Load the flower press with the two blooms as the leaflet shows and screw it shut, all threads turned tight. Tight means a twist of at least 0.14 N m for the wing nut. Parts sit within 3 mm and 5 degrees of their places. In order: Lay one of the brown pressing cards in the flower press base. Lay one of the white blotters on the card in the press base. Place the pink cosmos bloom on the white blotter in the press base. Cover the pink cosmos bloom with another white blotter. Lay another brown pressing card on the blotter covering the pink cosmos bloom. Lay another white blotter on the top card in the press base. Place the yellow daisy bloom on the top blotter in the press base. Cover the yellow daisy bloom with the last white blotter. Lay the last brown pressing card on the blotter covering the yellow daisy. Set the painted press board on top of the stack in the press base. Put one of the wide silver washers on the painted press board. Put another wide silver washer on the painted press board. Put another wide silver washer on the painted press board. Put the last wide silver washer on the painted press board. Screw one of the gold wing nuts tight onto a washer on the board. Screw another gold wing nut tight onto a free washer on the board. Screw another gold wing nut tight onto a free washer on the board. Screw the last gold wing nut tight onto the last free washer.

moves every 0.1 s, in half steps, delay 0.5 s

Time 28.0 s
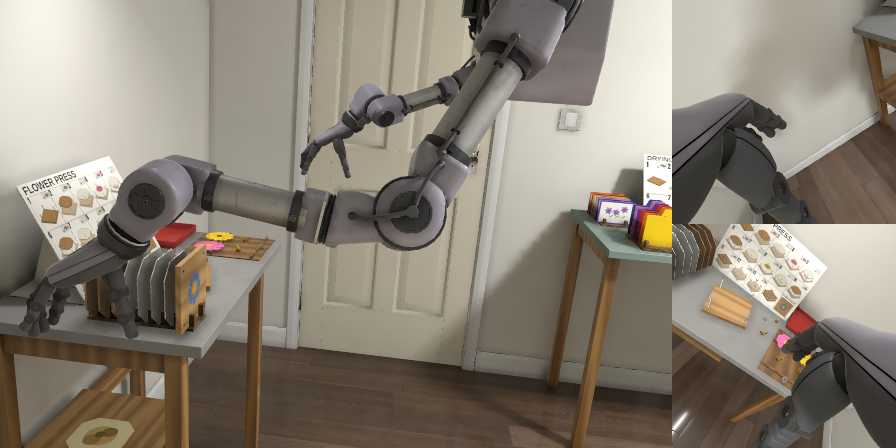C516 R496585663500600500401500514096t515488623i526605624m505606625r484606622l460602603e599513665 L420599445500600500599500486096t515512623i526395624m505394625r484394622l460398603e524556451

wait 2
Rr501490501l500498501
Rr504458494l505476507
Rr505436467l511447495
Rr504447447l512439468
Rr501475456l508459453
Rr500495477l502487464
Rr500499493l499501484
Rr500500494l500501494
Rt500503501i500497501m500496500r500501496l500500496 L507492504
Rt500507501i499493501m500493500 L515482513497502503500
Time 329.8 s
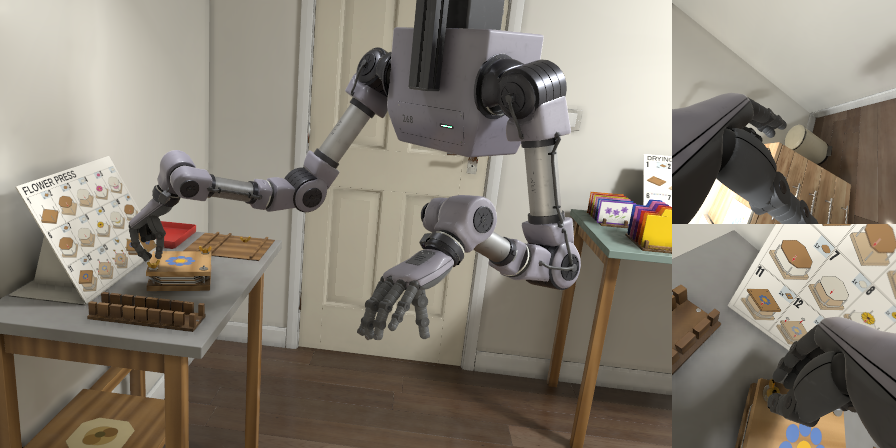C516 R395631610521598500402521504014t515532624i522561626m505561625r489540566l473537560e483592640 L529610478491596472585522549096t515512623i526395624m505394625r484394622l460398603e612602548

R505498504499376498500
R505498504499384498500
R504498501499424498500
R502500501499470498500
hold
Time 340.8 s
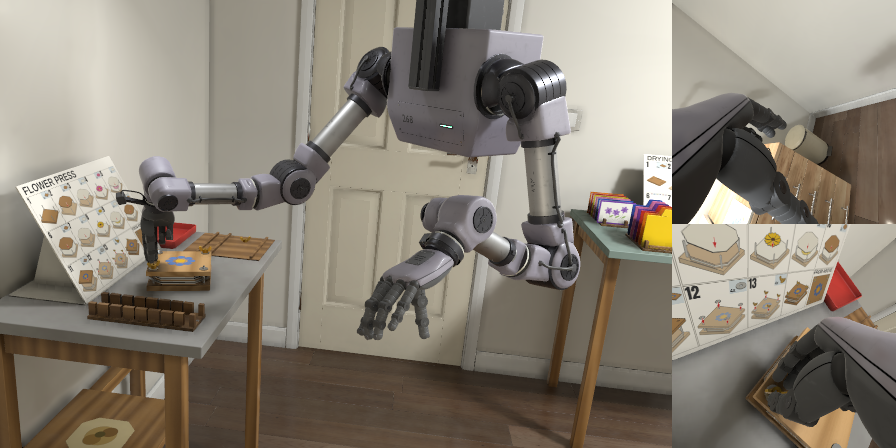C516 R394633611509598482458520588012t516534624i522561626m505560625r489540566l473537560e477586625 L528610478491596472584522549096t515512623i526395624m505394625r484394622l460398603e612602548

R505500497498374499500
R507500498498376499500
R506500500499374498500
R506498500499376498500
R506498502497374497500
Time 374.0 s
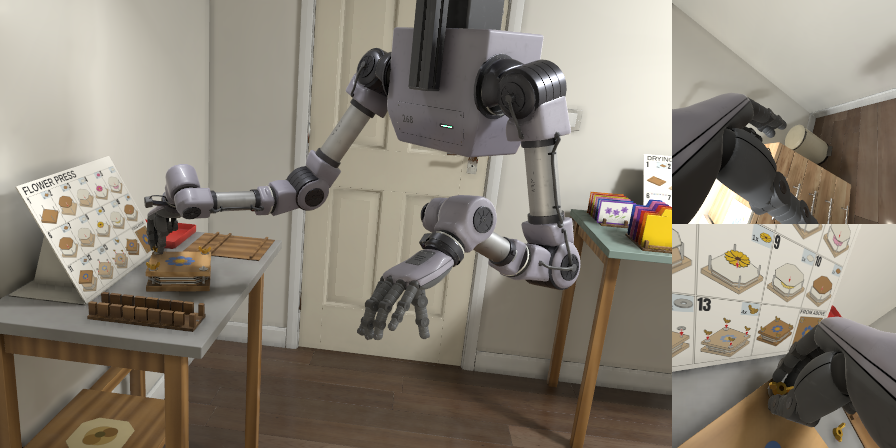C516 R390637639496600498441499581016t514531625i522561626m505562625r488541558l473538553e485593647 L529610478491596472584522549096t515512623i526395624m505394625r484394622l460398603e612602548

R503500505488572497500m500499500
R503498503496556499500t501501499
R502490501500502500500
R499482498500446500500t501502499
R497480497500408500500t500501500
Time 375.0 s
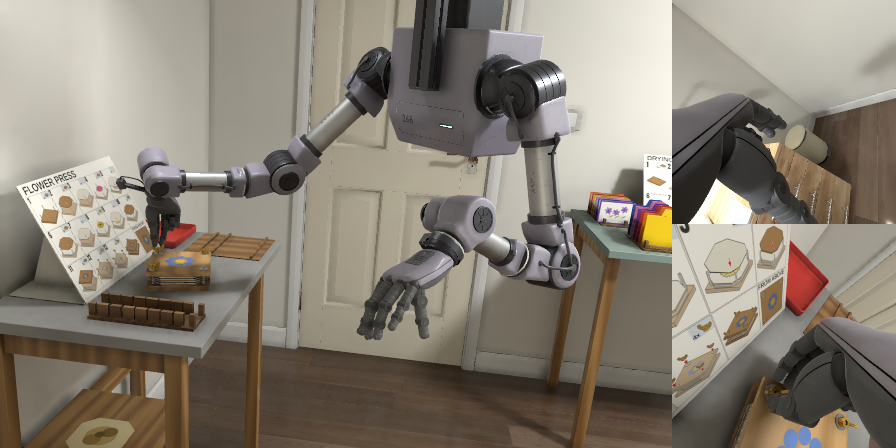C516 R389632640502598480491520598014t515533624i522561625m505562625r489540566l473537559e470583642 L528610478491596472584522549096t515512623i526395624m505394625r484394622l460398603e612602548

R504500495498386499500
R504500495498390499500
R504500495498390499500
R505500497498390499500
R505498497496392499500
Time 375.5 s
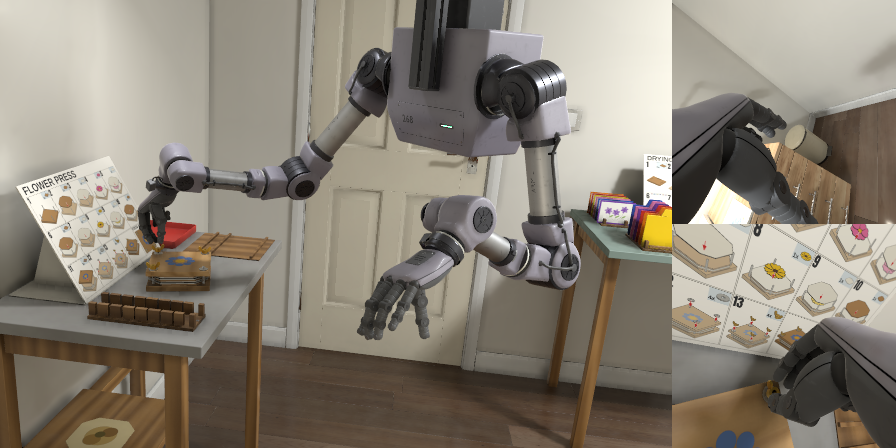C516 R389631639518598491413520546014t515533624i522561625m505561625r489540566l473537559e479589656 L528610478491596472585522549096t515512623i526395624m505394625r484394622l460398603e612602548

R504498499496394499500
R504500501498394499500
R506500502498396499500
R506500502498394499500
R503498503498400499500
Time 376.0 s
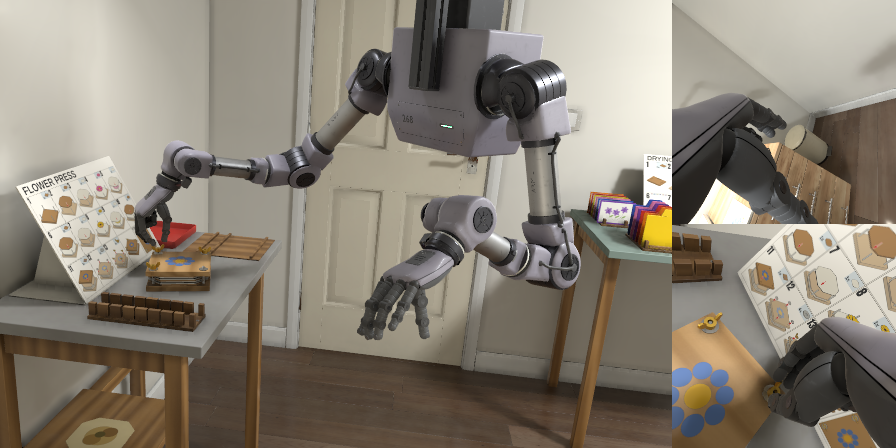C516 R390631638518598511415521452014t515533624i522561625m505561625r489540566l473537559e479585671 L528610478491596472584522549096t515512623i526395624m505394625r484394622l460398603e612602548

R502498501498434499500
hold
R504502501501496498500
hold
hold
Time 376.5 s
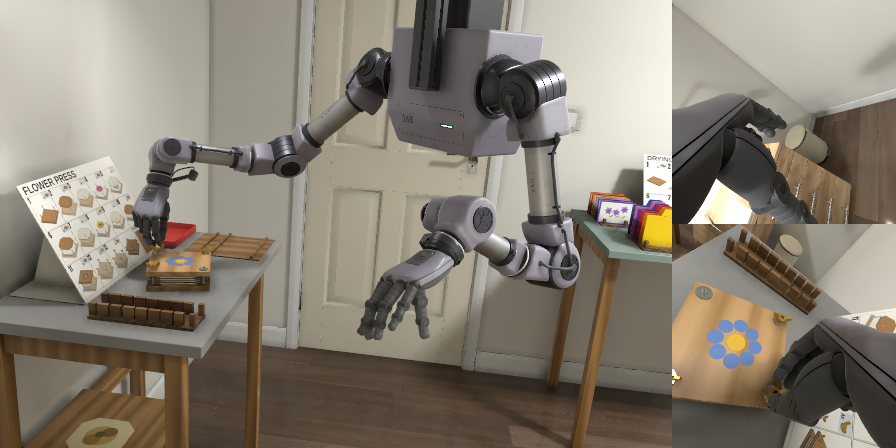C516 R391631639504598520480520404013t515533624i522561625m505561625r489540566l473537559e470578670 L528610478491596472584522549096t515512623i526395624m505394625r484394622l460398603e612602548

hold
hold
R498514501502510501500
R494526500501524502500
R496524499501550502500
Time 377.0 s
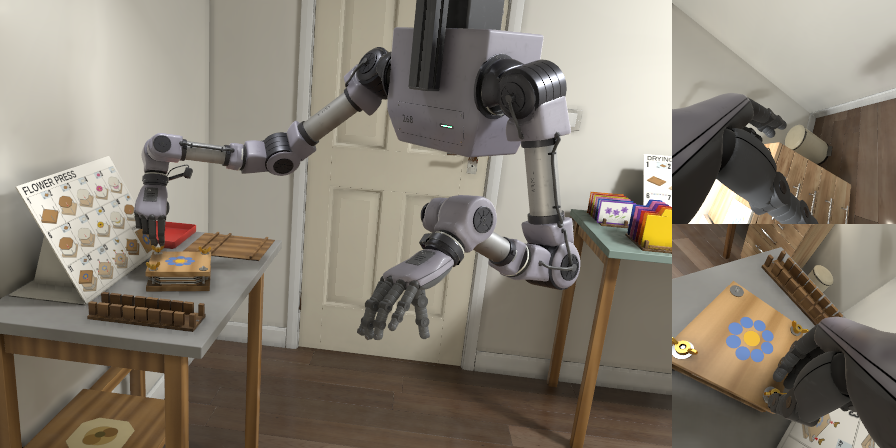C516 R391631639499598519509519402013t515533624i522561625m505561625r489540566l473537559e466575665 L528610478491596472584522549096t515512623i526395624m505394625r484394622l460398603e612602548

R496512499500576500500
R494504498500596500500
R494502498499600502500
R494502498499604502500
R494502500499608502500
R493502502500610500500t501500500
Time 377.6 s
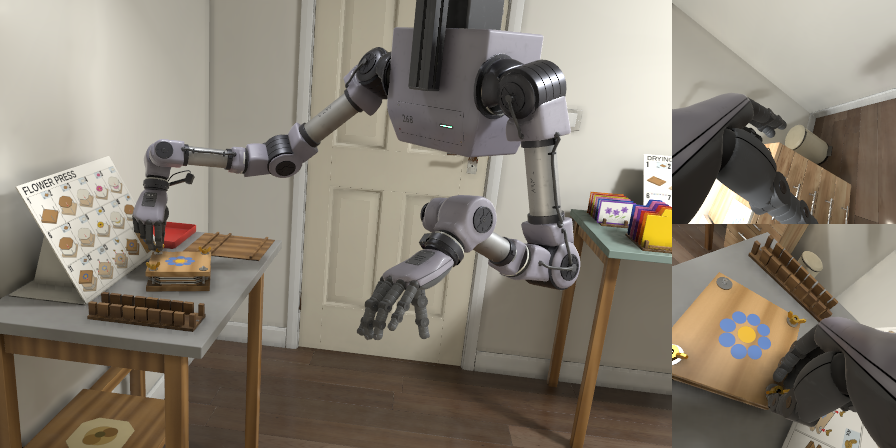C516 R391634639502598520491520402014t515533624i522561625m505561625r489540566l473537559e468577666 L528610478491596472584522549096t515512623i526395624m505394625r484394622l460398603e612602548

R495502503500610500500
R495500503500610500500
R497500503499614502500
R497500503502612501500
R496502505502614501500t501502500
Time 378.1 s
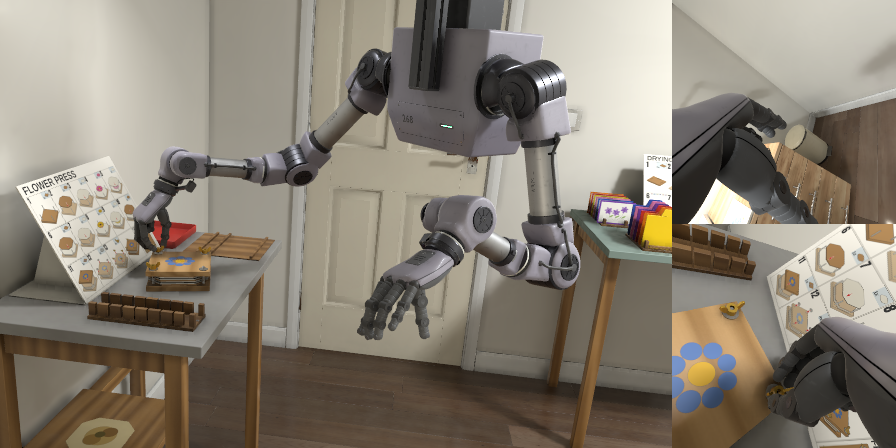C516 R390635639516598513424520438014t515532624i522561625m505562625r489540566l473537559e478584671 L528610478491596472584522549096t515512623i526395624m505394625r484394622l460398603e612602548

R499500504500612500500m500499500
R501500504500612500500
R501500504501614498500
R501500504501612498500t502503499
R503500503501600498500
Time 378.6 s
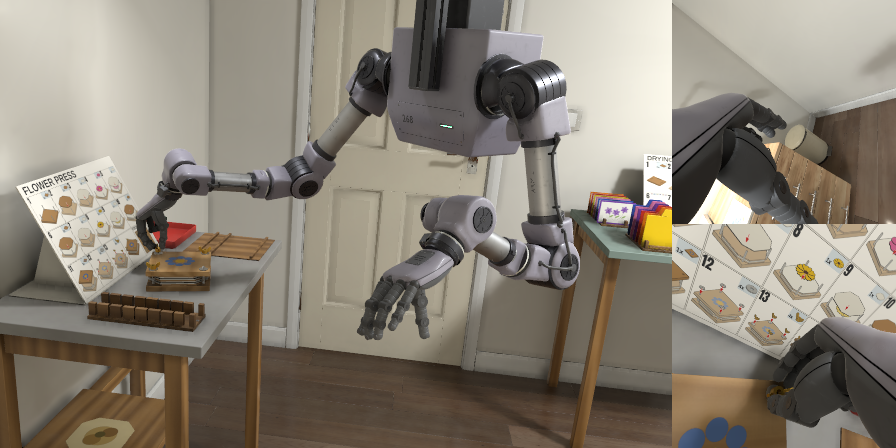C516 R389635639518598492410520540015t515531625i522561625m505562625r489540566l473537559e480590659 L529610478491596472584522549096t515512623i526395624m505394625r484394622l460398603e612602548

R503498503501574498500t502503499
R499488502501514498500
R496480499501452498500
R497480497501412498500t501503500
R499486496501394498500t499500500
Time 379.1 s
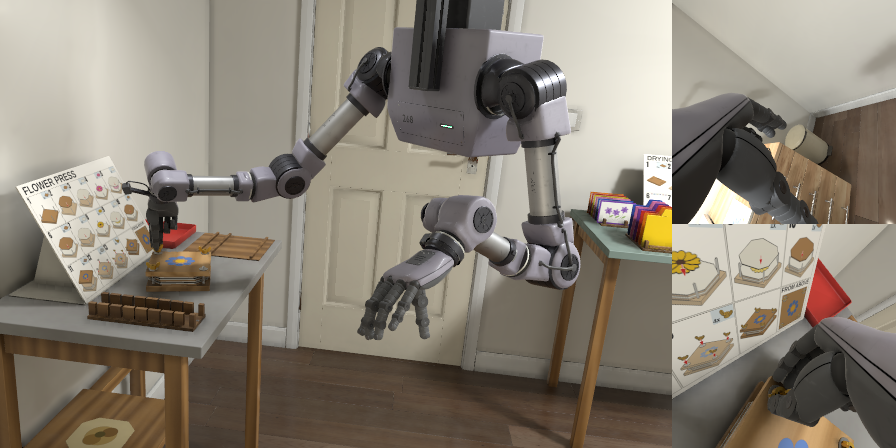C516 R388635640502598480485520597015t514531625i522561625m505561626r489540566l473537559e472585643 L529610478491596472584522549096t515512623i526395624m505394625r484394622l460398603e612602548

R500492494500388500500t499499501
R500496494500388500500
R500500494498388499500t500498500
R502500492498386499500
R504500493498386499500
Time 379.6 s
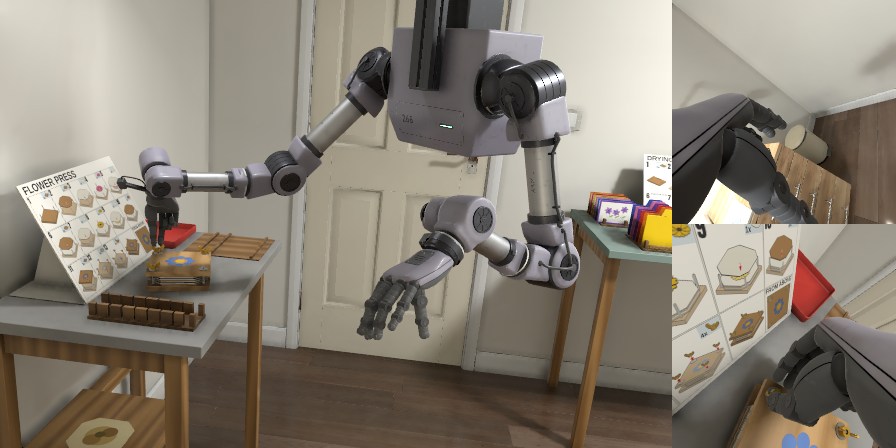C516 R388632640503598481482519596012t516534624i522561625m505561626r489540566l473537559e471584643 L528610478491596472584522549096t515512623i526395624m505394625r484394622l460398603e612602548

R504500495498388499500
R504500495499386498500
R505500497499388498500
R507500498498390499500
R506500500498392499500
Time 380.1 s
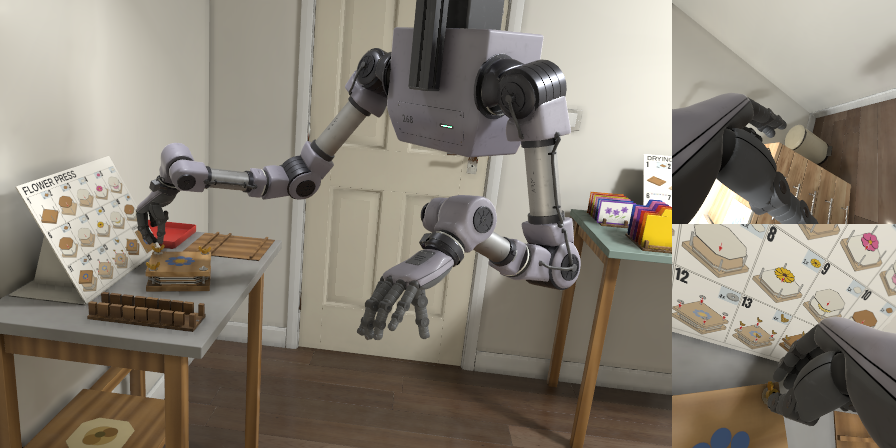C516 R389631639518598493409519537014t515532624i522561625m505561626r489540566l473537559e480589660 L528610478491596472584522549096t515512623i526395624m505394625r484394622l460398603e612602548

R504500499499392498500
R504500501499396498500
R504498501499394498500
R505498504499398498500
R504498501498434499500
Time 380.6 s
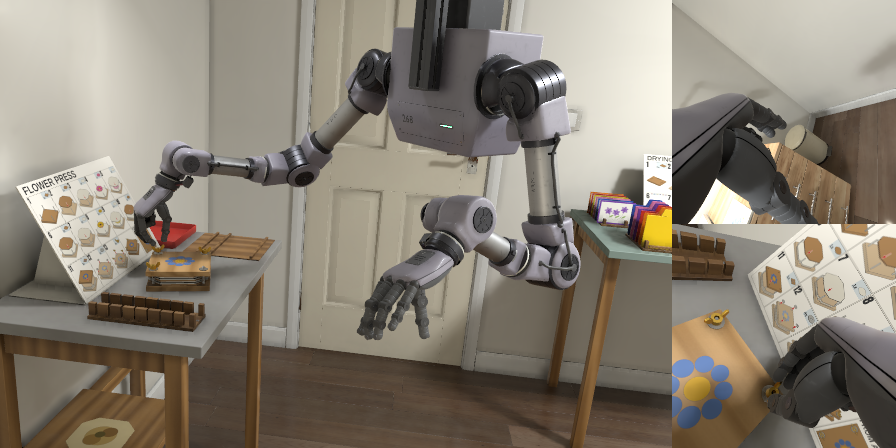C516 R390631639516598513420521444014t515532624i522561625m505561626r489540566l473537559e478583673 L528610478491596472584522549096t515512623i526395624m505394625r484394622l460398603e612602548

R502500499498474499500
hold
hold
hold
hold
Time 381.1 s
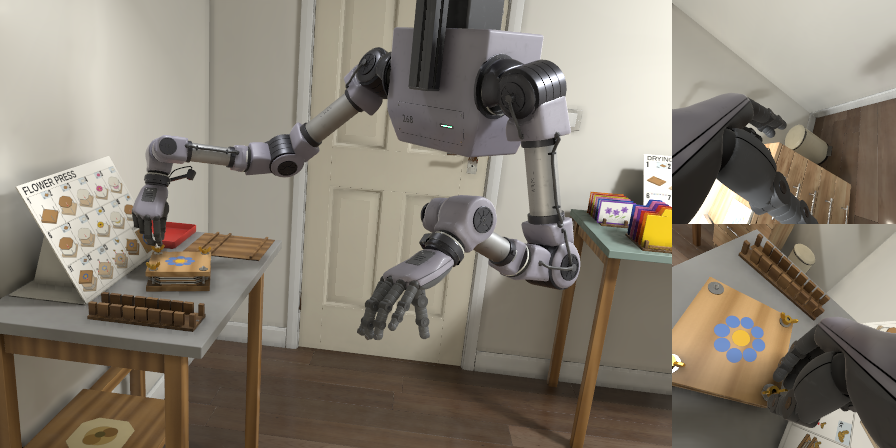C516 R391631639500598521499521402014t515532624i522561625m505561626r489540566l473537559e467576667 L528610478491596472584522549096t515512623i526395624m505394625r484394622l460398603e612602548

hold
R498498501
hold
hold
hold
